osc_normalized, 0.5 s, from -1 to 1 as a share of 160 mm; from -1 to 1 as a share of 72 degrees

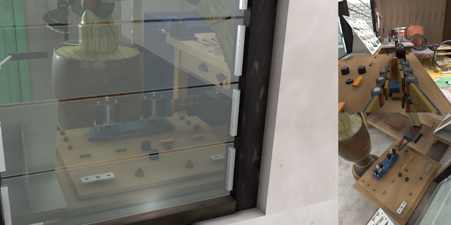R 502 125 93, -6 -100 -5, -100 6 -1, 12. Base. Camera 1772 -566 596, -83 43 -34, 45 89 2

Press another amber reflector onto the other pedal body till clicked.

[-0.079, -0.045, 0.002, -0.021, 0.003, -0.002, 1.00, 0.000, 0.000, 0.000]
